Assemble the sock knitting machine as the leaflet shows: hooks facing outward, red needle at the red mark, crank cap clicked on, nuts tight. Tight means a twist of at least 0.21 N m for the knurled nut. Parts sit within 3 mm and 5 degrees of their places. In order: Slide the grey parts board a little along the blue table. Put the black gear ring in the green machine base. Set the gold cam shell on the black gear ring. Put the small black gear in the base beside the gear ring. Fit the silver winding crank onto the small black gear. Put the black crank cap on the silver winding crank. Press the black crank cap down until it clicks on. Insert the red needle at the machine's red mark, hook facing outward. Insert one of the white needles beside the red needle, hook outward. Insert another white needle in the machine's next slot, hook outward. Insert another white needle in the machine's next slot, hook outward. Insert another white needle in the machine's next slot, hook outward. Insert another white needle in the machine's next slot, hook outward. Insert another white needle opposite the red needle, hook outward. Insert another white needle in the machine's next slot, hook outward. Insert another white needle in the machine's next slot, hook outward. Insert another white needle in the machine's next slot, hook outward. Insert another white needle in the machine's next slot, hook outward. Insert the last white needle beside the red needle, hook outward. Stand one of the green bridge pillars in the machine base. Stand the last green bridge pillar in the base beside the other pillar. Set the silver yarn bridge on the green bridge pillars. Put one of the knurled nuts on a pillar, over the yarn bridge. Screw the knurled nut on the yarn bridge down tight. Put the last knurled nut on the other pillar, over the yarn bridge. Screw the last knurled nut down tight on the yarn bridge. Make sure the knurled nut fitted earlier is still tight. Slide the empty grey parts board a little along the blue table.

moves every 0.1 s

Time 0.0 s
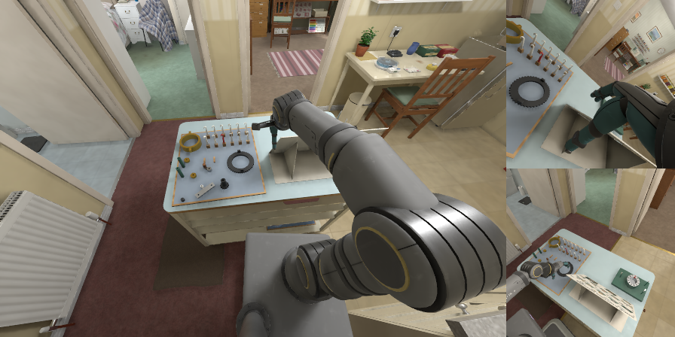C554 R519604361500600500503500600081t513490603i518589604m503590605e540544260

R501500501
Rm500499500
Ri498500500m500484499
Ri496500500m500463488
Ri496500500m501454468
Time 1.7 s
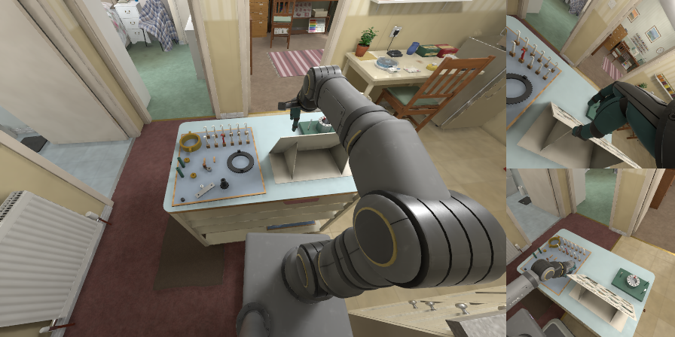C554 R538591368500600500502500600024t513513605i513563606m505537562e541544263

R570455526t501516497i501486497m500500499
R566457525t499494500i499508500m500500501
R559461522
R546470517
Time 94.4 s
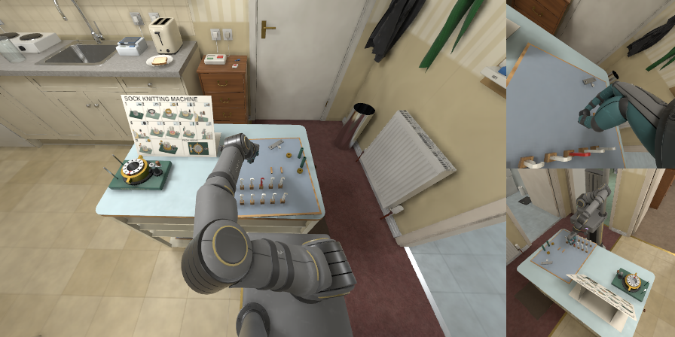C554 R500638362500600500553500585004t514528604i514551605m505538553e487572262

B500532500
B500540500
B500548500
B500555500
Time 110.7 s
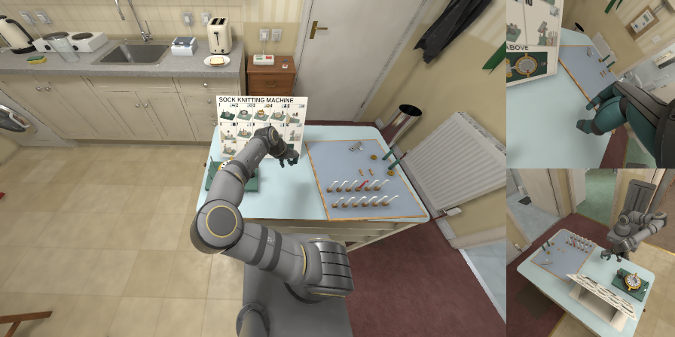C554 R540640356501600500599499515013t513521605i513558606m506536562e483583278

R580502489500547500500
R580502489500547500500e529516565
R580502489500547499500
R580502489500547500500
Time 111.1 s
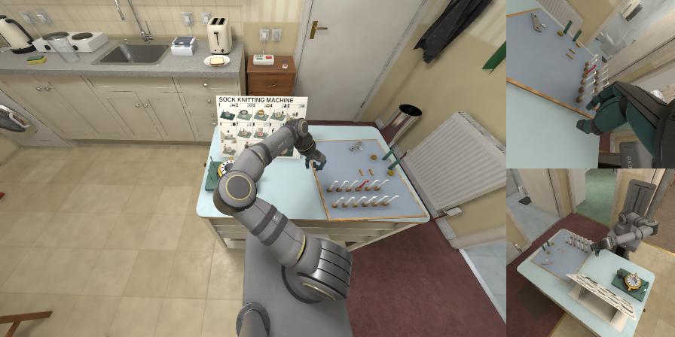C554 R565640352500600499593500462013t513521605i513558606m506536562e491588299

R580502489500547500500
R581502488501547500500
R581502488501547499500
R581502488501547499500e590516541
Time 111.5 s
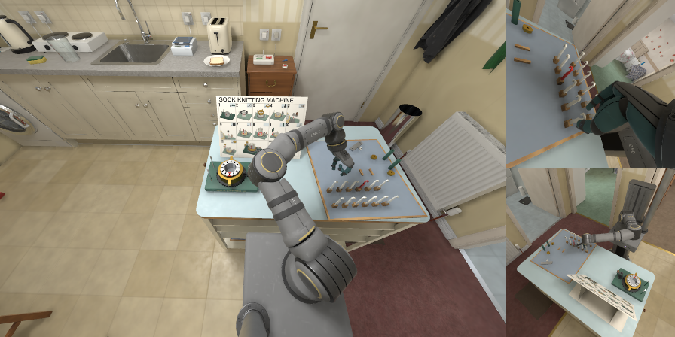C554 R591641349500600499560500420013t513521605i513558606m506536562e513591318

R578503488500545500500e597517530
R574504489500543500500e601517517
R561508490501535500500
R543513492501525500500
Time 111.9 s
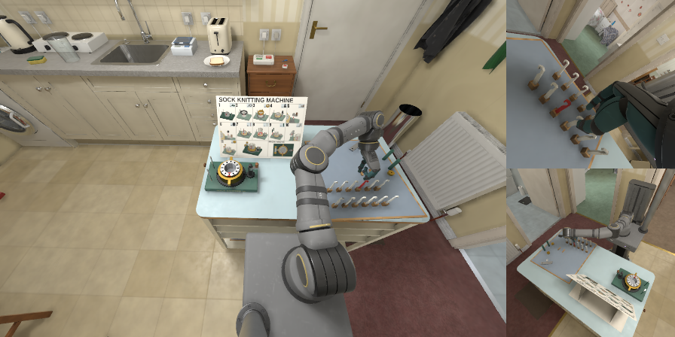C554 R615642345500600499516499401013t513521605i513558606m506536562e544597326

R525514495501514500500
hold
hold
R501501500
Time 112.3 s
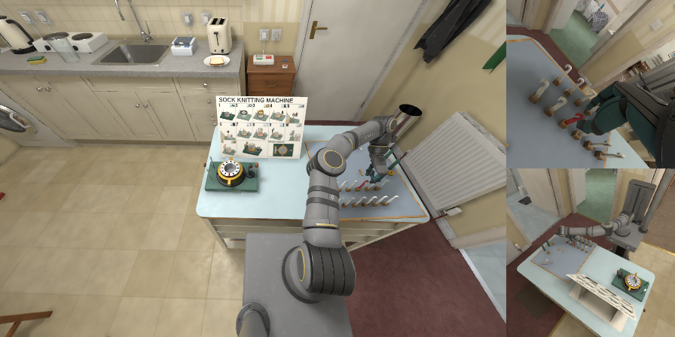C554 R621646344500600500503500400013t513521605i513558606m506536562e554600325

hold
hold
R500505499500499500500t500506500i500494500
R500510499500498500500
R499514499t500502499i500497499
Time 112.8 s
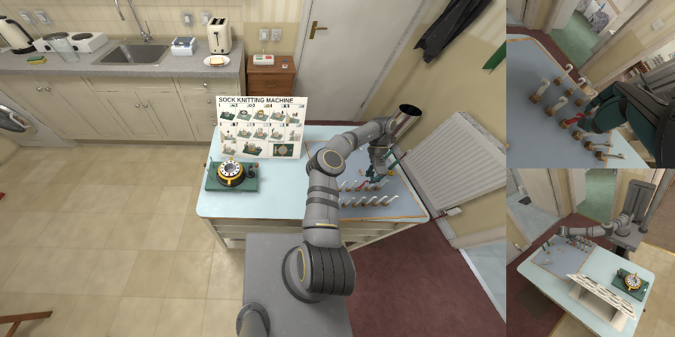C554 R621648344500600500504500400008t513525605i513554606m506536562e553600325

R499514500t500506498i501493498
R500510500t500501500i500499500
hold
Rt500499501
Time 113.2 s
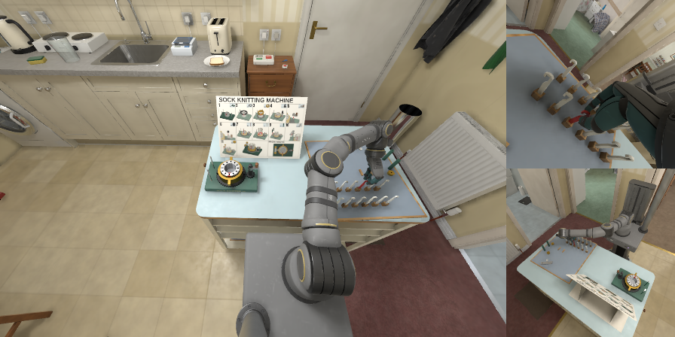C554 R621651344500600500505500400004t513527604i513551605m506536562e553601325

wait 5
R499500500
hold
hold
hold
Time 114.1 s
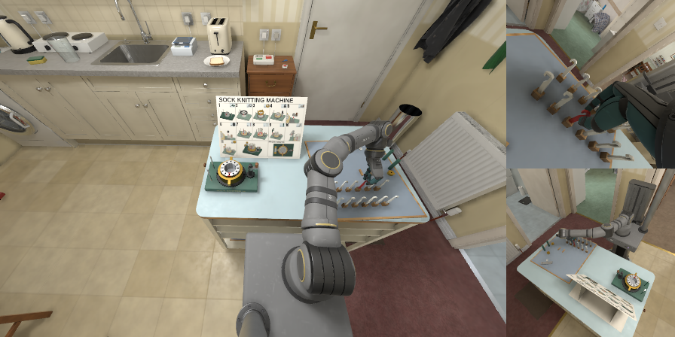C554 R621651344500600500505500400004t513527605i513551606m506536562e552601325

hold
Rt500506500i501495500
hold
Rt500506500i501494500
Rt500505500i501494500
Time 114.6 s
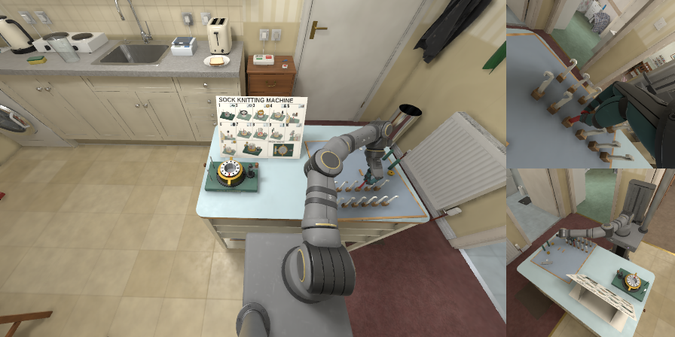C554 R621651344500600500505500400000t513532605i514547606m506536562e552601325

R500495499
R500487499t500505498i500495498
R499477500500499500500t501509496i501492496m500500497
R498470502500497499500
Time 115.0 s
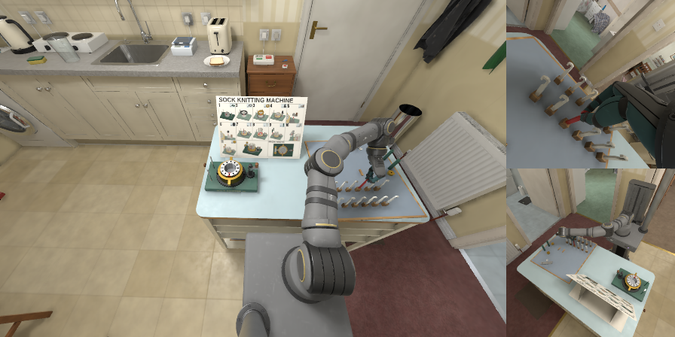C554 R621647344500600500506500400000t513534604i514545605m506537560e552600325

R490466510500490500500t501509497i502491497
R477464521500478500500m500500497
R462467534500465500500i501491497e451485500
R450473544500453500500e436486496
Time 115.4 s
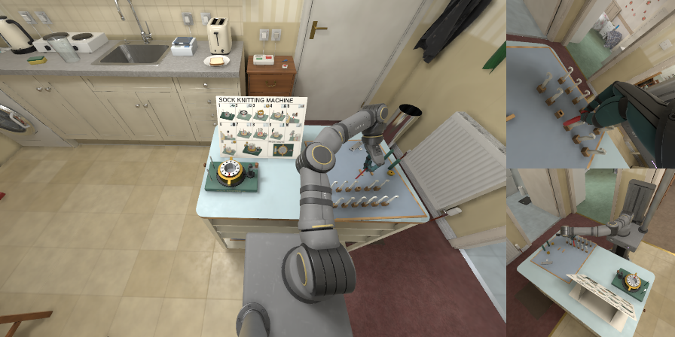C554 R613636351500600500531500405000t513534604i514545605m506537557e544594325

R443480549500446500500m500500497e430487490
R438486551500441500500e429487484
R435490550500439500500
R433493548500437500500m500501498
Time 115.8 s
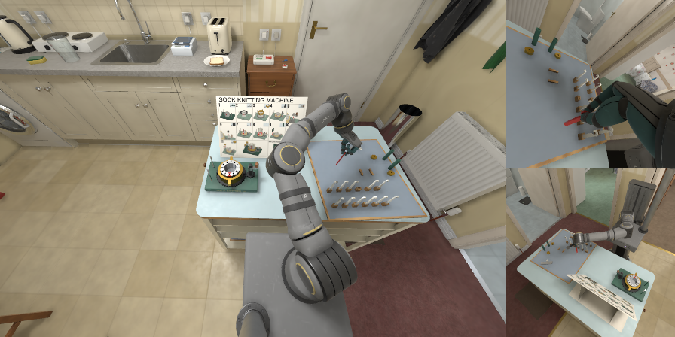C554 R593631368500600500583501444000t513534604i514544605m506537554e522590321

R432494544500436500500
R431495540500435499500
R430495534500435499500e460473458
R429495528500435500500e470468456
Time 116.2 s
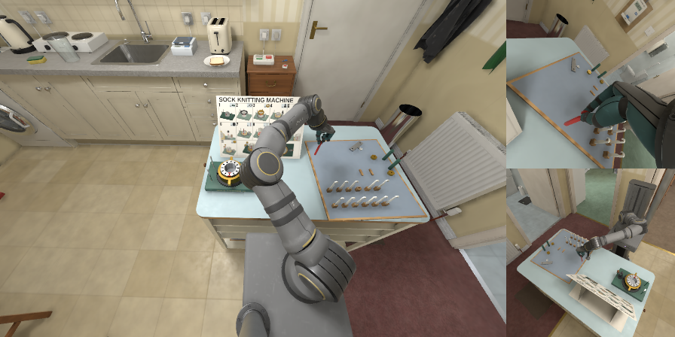C554 R571630381500600500599500514000t512534604i514544605m506538553e505582309

R429495521500435500500
R429495514500435500500
R429495507500435500500
R428495500500435500500
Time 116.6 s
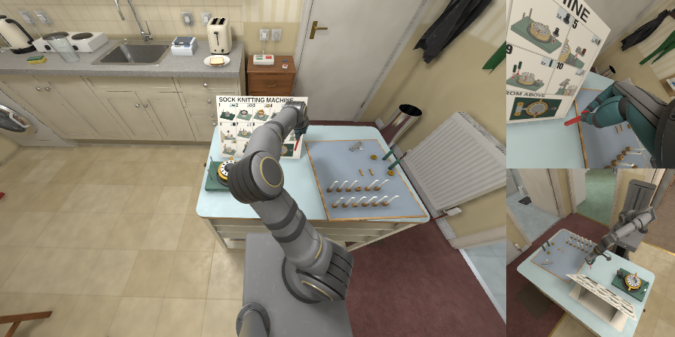C554 R547628386500600499564500577000t512534604i514544605m506538553e502568295

R427495493500434500500
R427495486500434501500
R426494479500434501500
R427492473501435501500
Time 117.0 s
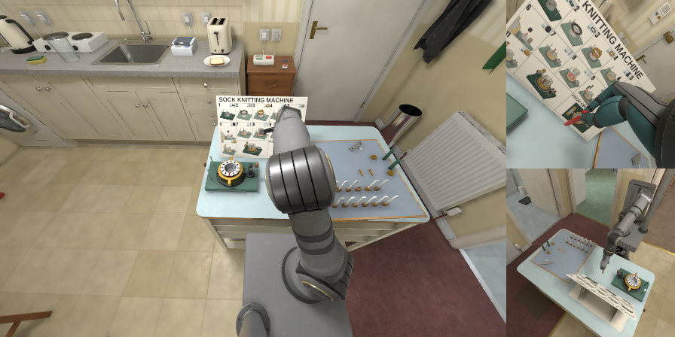C554 R523628381501600499495501600000t512534604i514544605m506538553e517552284

R427491468501435501500
R428491463501436501500e523492493
R429492460500437501500
R430494457499438502500
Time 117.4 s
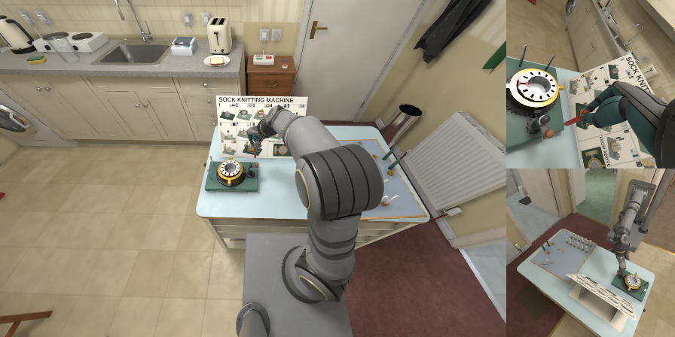C554 R499625369502600501431501572000t512534604i514544605m506538553e528548280

R432497456499441502500
R436502457499444502500
R447509463499453501500
R463517473498466501500
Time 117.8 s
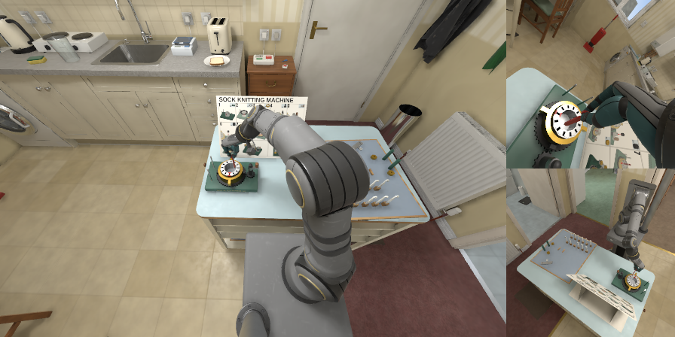C554 R479626356501600501402501521000t512534604i514544605m506538553e525549283

R479518484498480501500
R491513493
hold
hold
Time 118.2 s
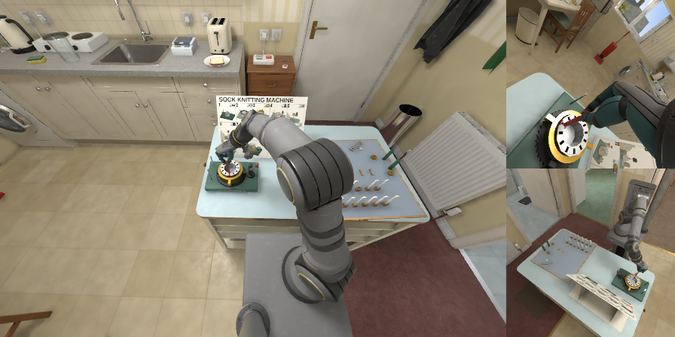C554 R475630353500600500400500509000t512534604i514544605m506538553e522551286

R501500500
R501500500500500500500
hold
R500500500500503500500
R499501499500506500500
R499502499500507500500
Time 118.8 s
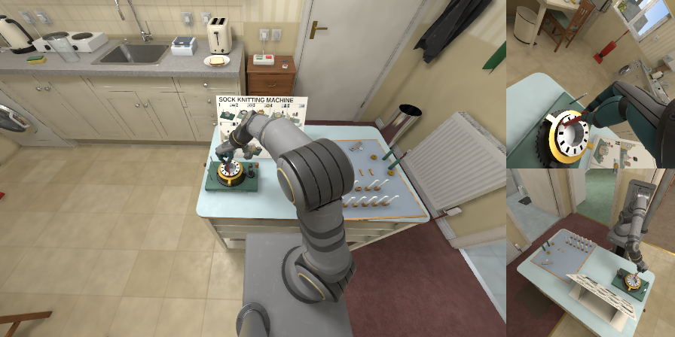C554 R474631353500600500401500511000t512534604i514544605m506538553e522551285

R499503500
R500503500
hold
R501503500t502509497
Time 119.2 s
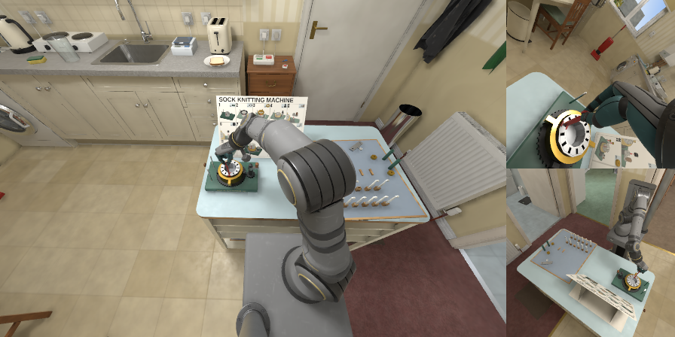C554 R474632353500600500401500515000t512534604i514544605m506538553e522551285

R501503500
R501504500
R501504500
R501503500
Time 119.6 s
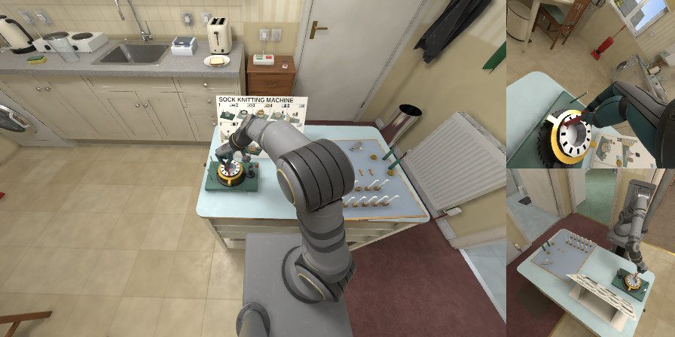C554 R474633353500600500401500515000t513534604i514544605m506538553e522551285

hold
hold
hold
R502511501500500502500
R503522501500500503500
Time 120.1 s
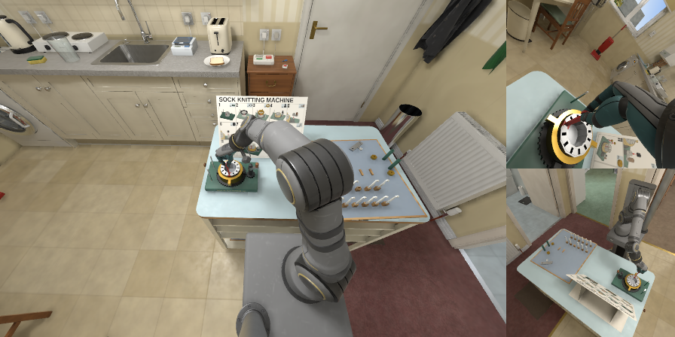C554 R474634353500600500401500515000t513534604i514544605m506538553e522551286

R504528501500500503500
R503525501500500503500e493507509
R502517500
hold
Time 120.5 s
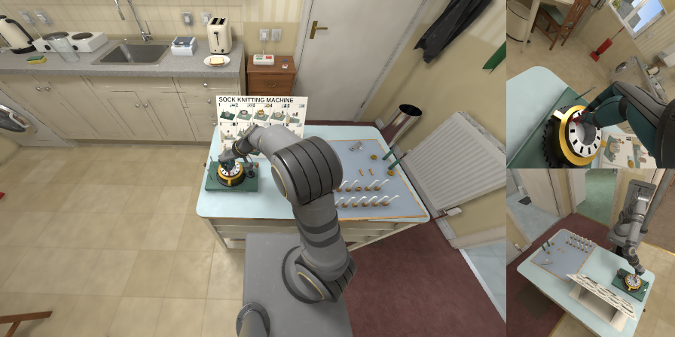C554 R475642353497600500401497515000t513534604i514544605m506538553e520554289

hold
R501500500
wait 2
Rt501505499i500496499
Rt501500500i500499500
Rt500499500i500501500
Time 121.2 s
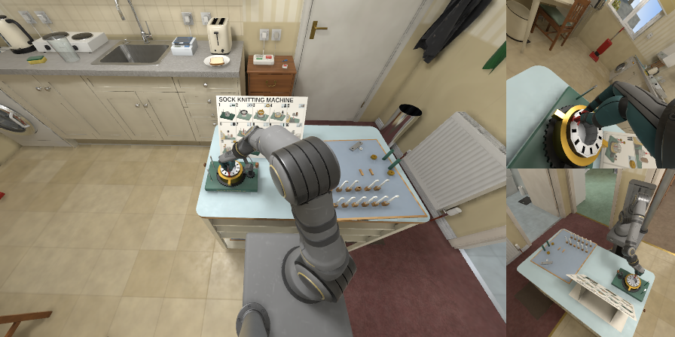C554 R475643353496600500401496515000t513533605i514545606m506538553e520554289

Rt500498500
Rt500498500i500502500
Rt500497500i499503500
hold
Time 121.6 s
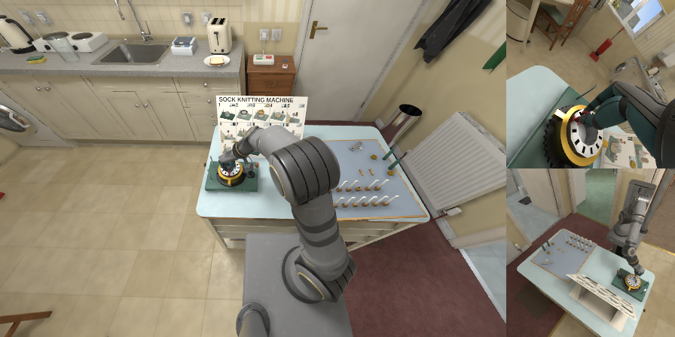C554 R475643353496600500401496515000t512530605i513547606m506538553e520554289

Ri500502500m500499502
Rm500500504
Ri500501500m500498505
R501499500m500500506
